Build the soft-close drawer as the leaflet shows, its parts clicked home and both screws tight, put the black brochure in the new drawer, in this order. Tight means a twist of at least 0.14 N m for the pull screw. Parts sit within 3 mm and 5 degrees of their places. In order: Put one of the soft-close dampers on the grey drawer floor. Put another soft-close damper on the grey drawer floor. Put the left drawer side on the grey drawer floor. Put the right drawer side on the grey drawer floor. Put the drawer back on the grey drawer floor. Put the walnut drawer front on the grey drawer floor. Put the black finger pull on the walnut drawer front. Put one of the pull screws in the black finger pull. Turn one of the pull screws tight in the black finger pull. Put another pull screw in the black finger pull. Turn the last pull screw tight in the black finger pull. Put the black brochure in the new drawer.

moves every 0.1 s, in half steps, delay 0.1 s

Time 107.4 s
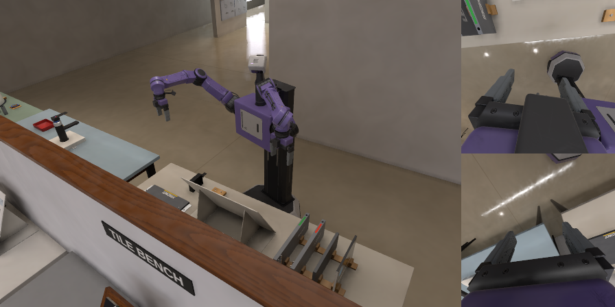C534 R383726689500600500562500422094e435687752 L548720556499600500437500578094e538666639

hold
R500496500 L500496500
R500488500e500490500 L500490500e500490500
R500476500e500476500 L500478500e500476500
R500464500e500462500 L500464500e500462500
R500454500e500454500 L502452501e500454500
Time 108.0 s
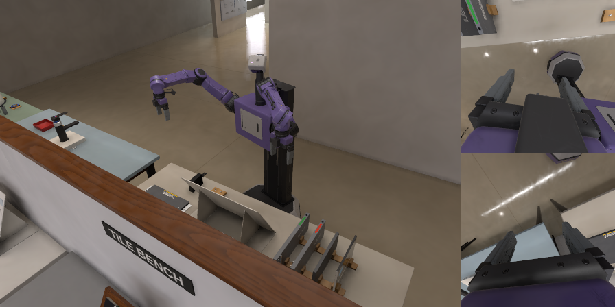C534 R382723689500600500562500422094e435683752 L548717556500600500437500578094e538662639

R500442500e501448498 L500442500e502450499
R500438500e501446498 L500438500e502448501
R502440499e501446498 L500440500e504448499
R502450499e500448500 L502448499e500450500
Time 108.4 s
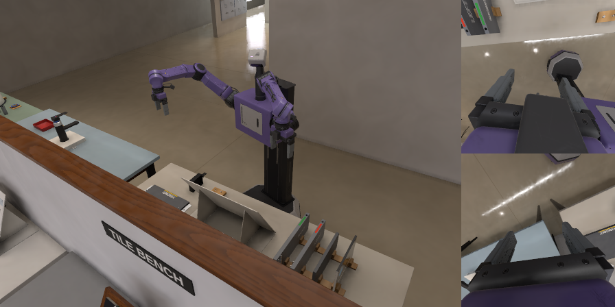C534 R382713689500600500562500422094e435674752 L548707556500600500437500578094e538653639

R500452500e501450502 L500452500e500450500
R500452500e500450500 L500452500e500450500
R500448500e500450500 L500448500e500450500
R501450502e500450500 L500450500e500450500
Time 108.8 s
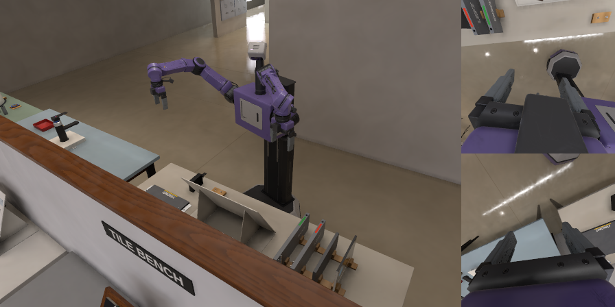C534 R383704689500600500562500422094e435665752 L548698556500600500437500578094e538644639

R501450502e500450500 L500450500e500450500
R500450500e500450500 L500450500e500450500
R500448500e500450500 L500448500e500450500
R500452500e500450500 L500452500e500450500
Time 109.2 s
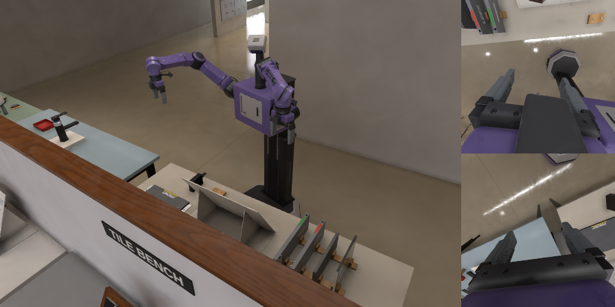C534 R383695689500600500562500422094e435656752 L548689556500600500437500578094e538635639

R500450500e500450500 L500452500e500450500
R500452500e500450500 L500452500e500450500
R500450500e500450500 L500450500e500450500
R500452500e500452500 L500450500e500450500
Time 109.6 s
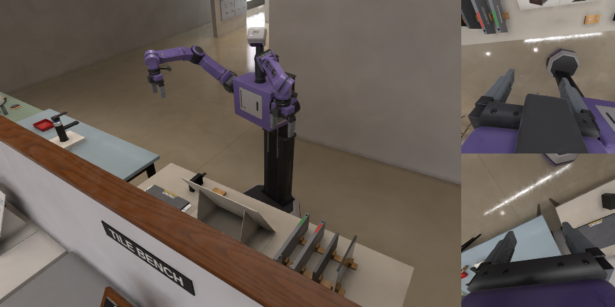C534 R383686689500600500562500422094e435647752 L548680556500600500437500578094e538626639

R500452500e498452501 L500452500e500450500
R500454500e499452502 L502454499e498450501
R500458500e497452505 L502460499e496450501
R500468500e497460505 L500468500e496458499
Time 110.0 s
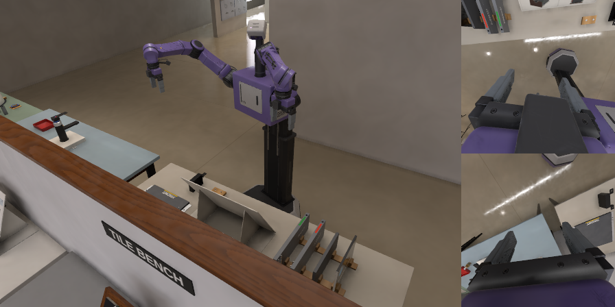C534 R382677689500600500562500422094e435638752 L548671556500600500437500578094e538617639

R502480499 L500480500
hold
hold
hold
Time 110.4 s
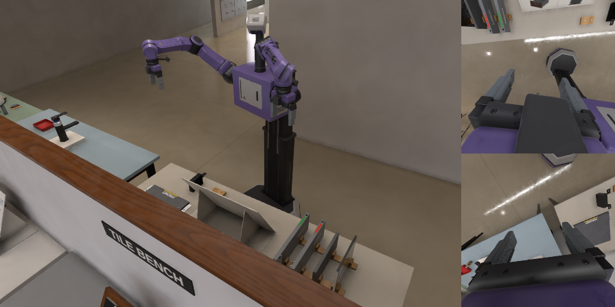C534 R383674689500600500562500422094e435635752 L548668556500600500437500578094e538614639

R500498500
hold
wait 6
R495514505500486500460
R489532513500470500460
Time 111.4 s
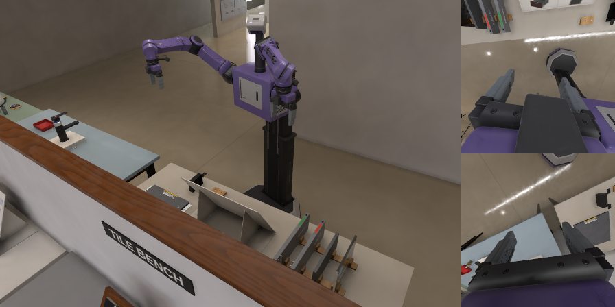C534 R383674689500600500563500422093e435635753 L548668556500600500437500578094e538614639

R483556521499450498461
R478572527501436498500
R473582530501426498500
R472586533502420499500
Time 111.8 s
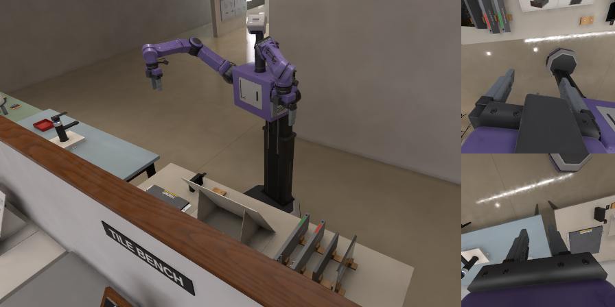C534 R379684693501600500584499446040e432640756 L548668556499600500437500578094e538614639

R474582532500422500500 L500500500
R477578529502428499500
R482562524502442499500
R486548516502456499500
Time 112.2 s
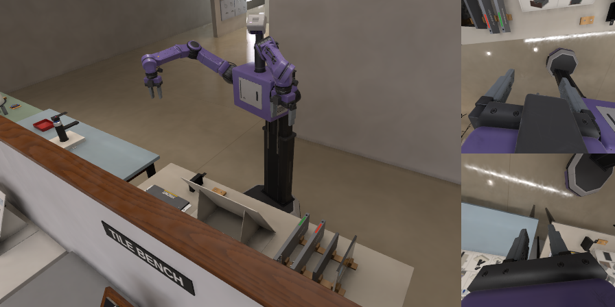C534 R375699698501600502599499490040e430646760 L548668556500600500437500578094e538614639

R492526508500474500500
hold
hold
hold
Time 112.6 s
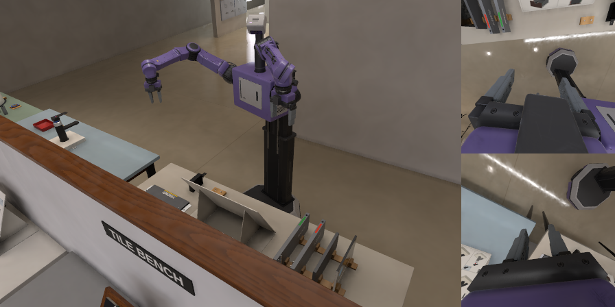C534 R373704700501600502600499506040e429647760 L548668556500600500437500578094e538614639

hold
hold
Le511494501
Le530486502
Le549480503
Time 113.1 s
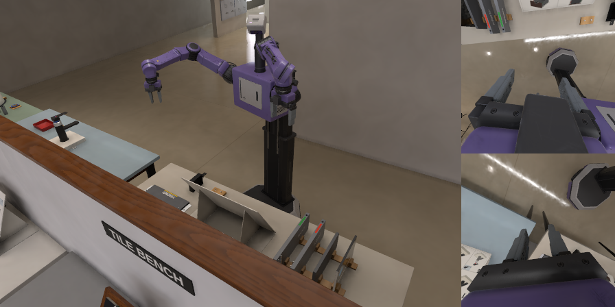C534 R373704700501600502600499505040e429647760 L548668556500600500437500578094e540613639

Le551482503
hold
hold
hold
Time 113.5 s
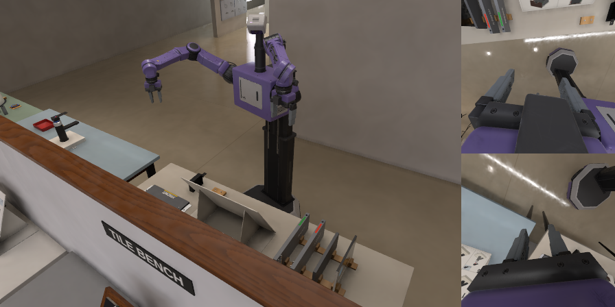C534 R374703700501600502600499505040e429647761 L548668556499600500437500578094e546611640

hold
B503500504
B510500513
B520500525
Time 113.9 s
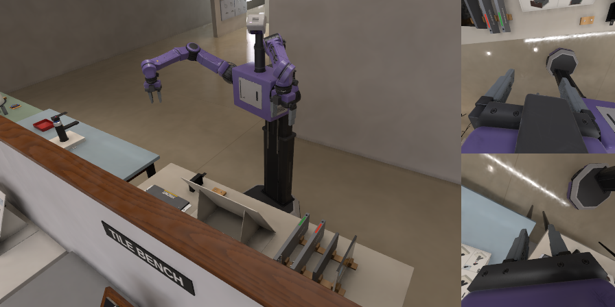C534 R373703697501600502600499507040e427647758 L549668556499600500436500577094e545611639

L498504494 B529501538
R493504489 B538502549
L498504492 B545502559
B552503565
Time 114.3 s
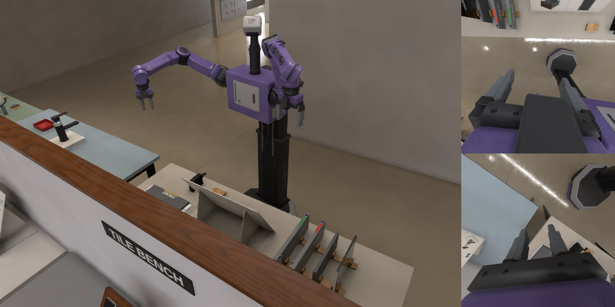C534 R363704664501600502598499520040e410647732 L557668547500600500427500568094e543611630

R501500496 B557504573
B561504578
R502500494 L502502496 B563505579
B564505581
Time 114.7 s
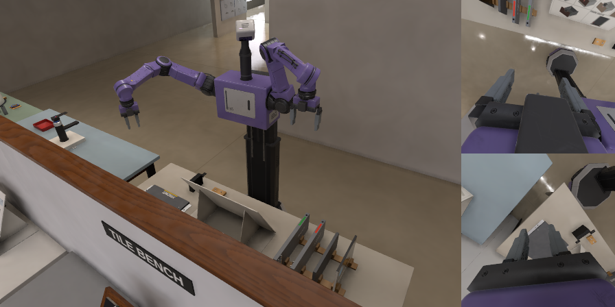C534 R358704608500600502591499541040e389647685 L573668537500600500414500550094e541610614

B563505580
B561505576
B557504572
B552504565
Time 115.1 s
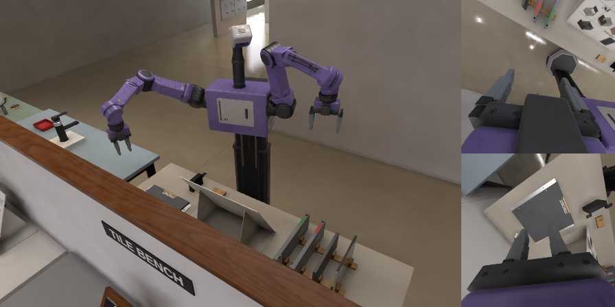C534 R366704550500600503580499561040e378647632 L591668529500600500404500529094e542610598

B545503557
B538502547
R501496507 L500498504 B529502535
R498496508 B520501525
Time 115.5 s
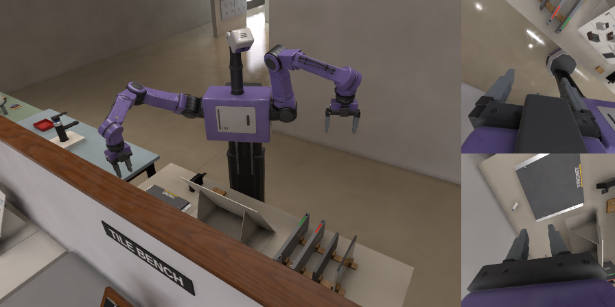C534 R378704514499600503570498571040e378647598 L604668527500600500401500515094e545610588

B510501513
R495498509 L497498505 B503501508
R497498510 B500501514
B500501521
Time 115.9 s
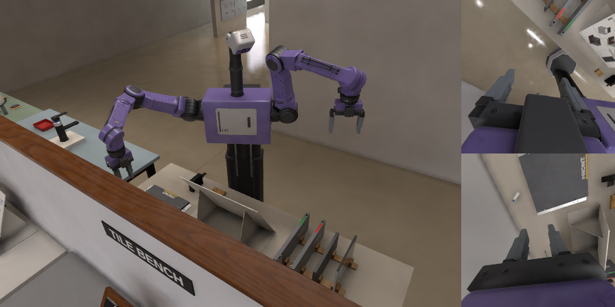C534 R380704509499600502568499574040e378647592 L606668528500600500401500512094e546611587

L503500499 B500501518
hold
hold
hold
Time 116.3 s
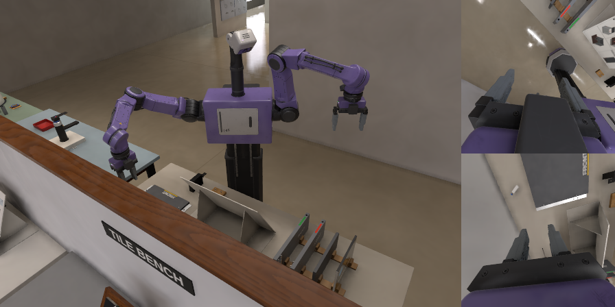C534 R385703505499600502565499576040e380647588 L610668531500600500400500509094e548611588

hold
hold
hold
hold
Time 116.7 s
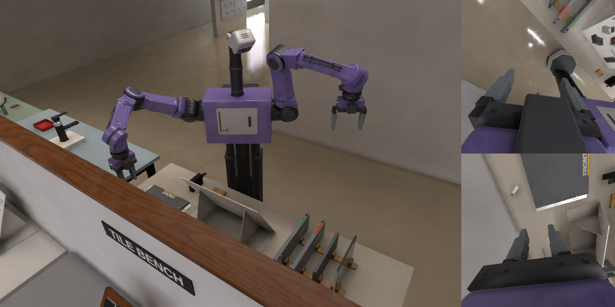C534 R384703505499600502565499576040e379647588 L609668531500600499400500509094e547611588

hold
hold
R490500524500486500500 B500500500
R482500550500470500500
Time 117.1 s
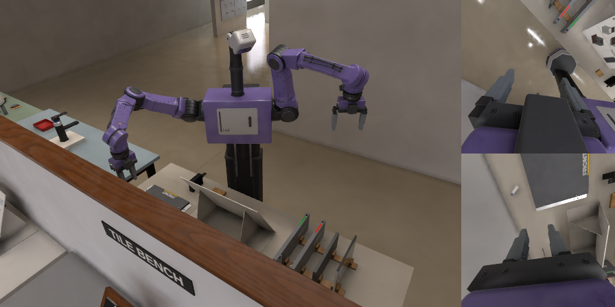C534 R384703506499600502564499577040e379647589 L609668531500600500400500509094e547611588

R471498585502452501500
R465498607502440501500e452544601
R458500622502432501500e445582609
R458504622503428502500e446630598
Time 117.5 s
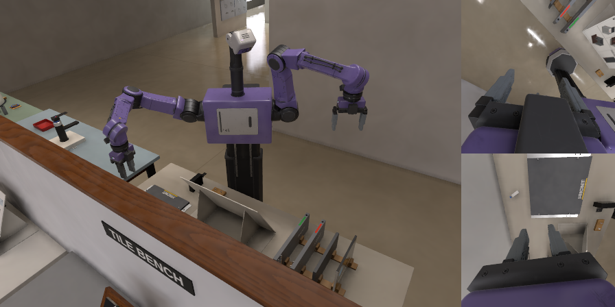C534 R378703523498600502535499594040e371655606 L609668531500600500400500509094e548611588

R459510608503426502500
R463520590503428502500
R464534565504432500500e495624539
R465546544503436502500e504574537
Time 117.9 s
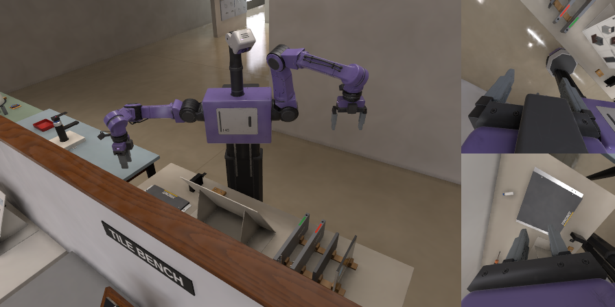C534 R371706540496600500490500600040e366684617 L609668531500600500400500509094e548610588

R464560521505436503500
R463572499502438504500
R465586472502440504500e500498500
R467598450501442503500
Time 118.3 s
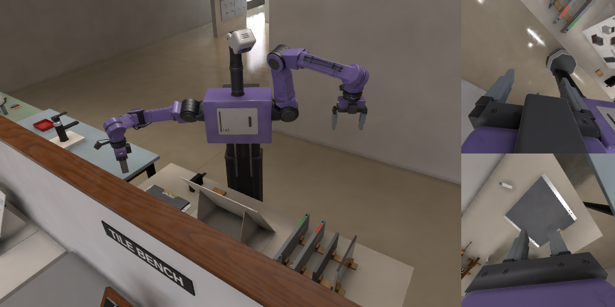C534 R365719541495600500453497588040e366689621 L609668531500600499400500509094e548610588

R469604435501444503500
R469606431499444502500
R469606431497444501500
R468606432497444501500
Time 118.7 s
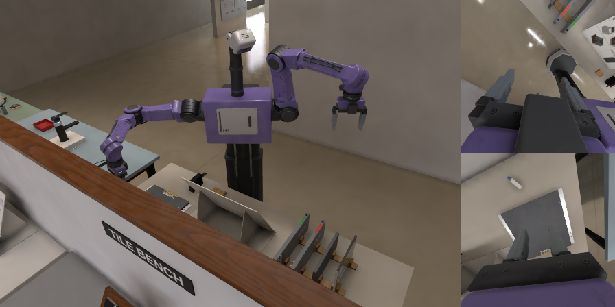C534 R359738529494600500425496566040e365678614 L609668531500600499400500509094e547610588

R466606431497444501500
R467608430497444501500
R468608428495444501500
R470608429495444501500
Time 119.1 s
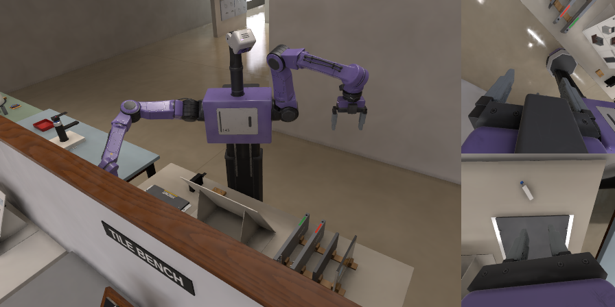C534 R353757517494600498407496536040e369669595 L609668531500600499400500509094e547610588

R473602435495450501500
R479596446496458500500
R486582464496472500500
R492568482
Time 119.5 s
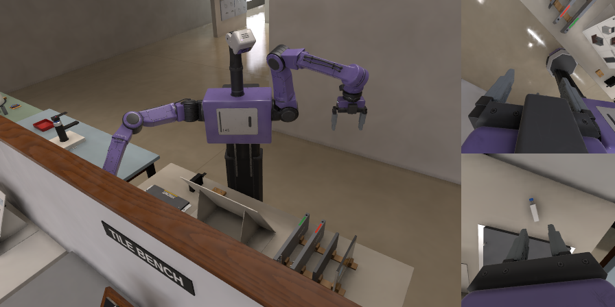C534 R349775507496600495401496510040e375678579 L609668531500600500400500509094e547610588

R497540494
R500518500
R500502500499500502500
hold
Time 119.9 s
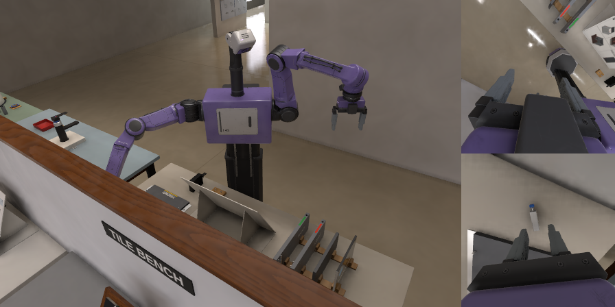C534 R349780507496600494400496508040e377681577 L609668531500600500400500509094e547610588

hold
hold
hold
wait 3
R504512498498502499500
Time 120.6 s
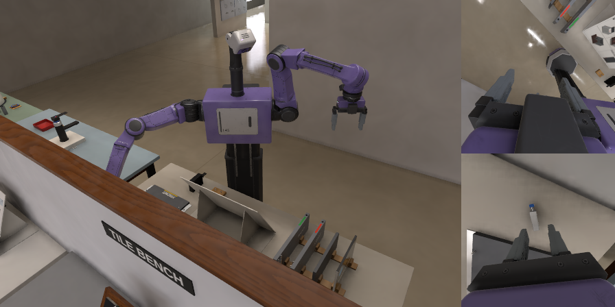C534 R348780507495600494400496508040e377681577 L609668531500600500400500509094e547610588

R506524497
R506534497
R504532498
R503522499
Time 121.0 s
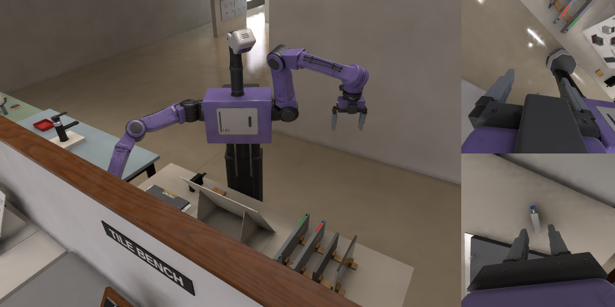C534 R349785506496600493400496509040e378684575 L609668531500600500400500509094e547610588

R500510500
hold
R500500500500502500460
hold
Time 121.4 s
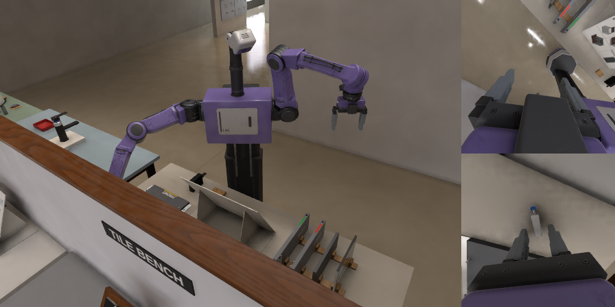C534 R349786506495600493400496509026e378685575 L609668531500600500400500509094e547610588

hold
hold
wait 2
R502484504
R506468506
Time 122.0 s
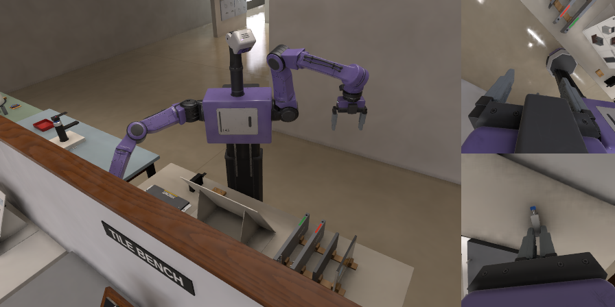C534 R350786506495600493401496510013e378685575 L609668531500600500400500509094e547610588

R516460512500502500500
R529464522500504500500
R548466537500506500500
R564468549501508498500
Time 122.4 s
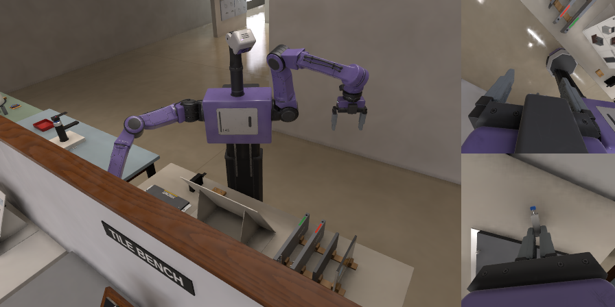C534 R354779510495600493401496512013e374678581 L609668531500600500400500509094e547610588

R575470558501510498500
R576474559501512498500
R567482551501510498500
R552490538503508499500
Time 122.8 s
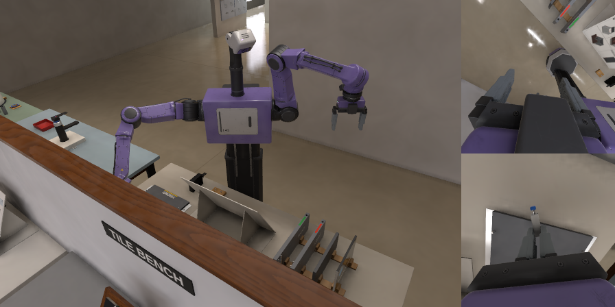C534 R367774520495600493402496518013e369673593 L609668531500600500400500509094e547610588

R531496523
hold
hold
hold
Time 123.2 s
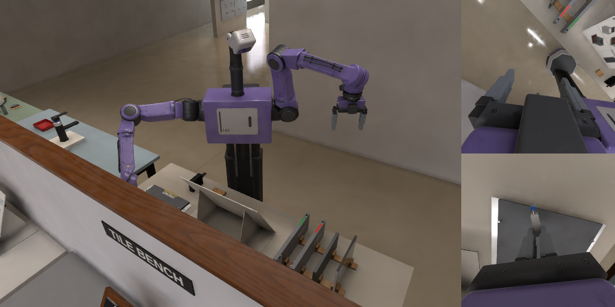C534 R371773522495600494402496520013e369672596 L609668531500600500400500509094e547610588

hold
B500500496
B500500486
B500500476
B500500477
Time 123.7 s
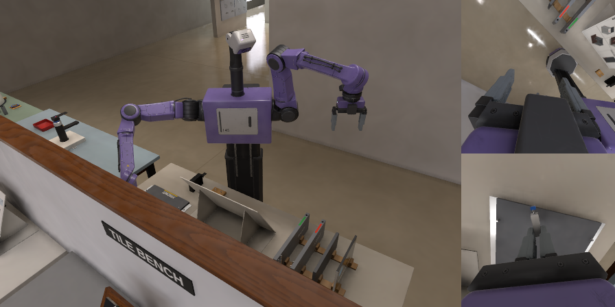C534 R369773526495600494403496522013e368672600 L607668529500600500401500511094e546610587

R497502501498500499500 B498500488
R500500500 B491500496
B480500497
B468500493
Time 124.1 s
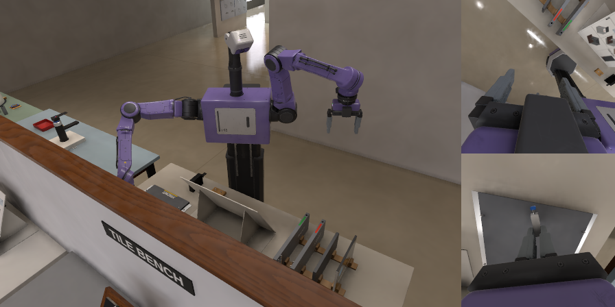C534 R364774532495600494403497526013e367673608 L603668526500600500401500515094e545610589

B456500491
B447500488
B439501485
B435501482
